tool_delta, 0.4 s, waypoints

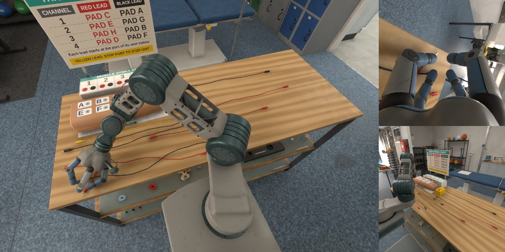R -397 661 192, -52 60 -60, -81 -56 14, 35, tips 0 -27 157, 27 0 157, 0 27 157, -27 0 158. Base. Head -18 56. Camera 1526, 0 83 56, 100 0 0

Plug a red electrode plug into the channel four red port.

R498488516500500500501i500500500m500500500r500500500 B500500500 E501500
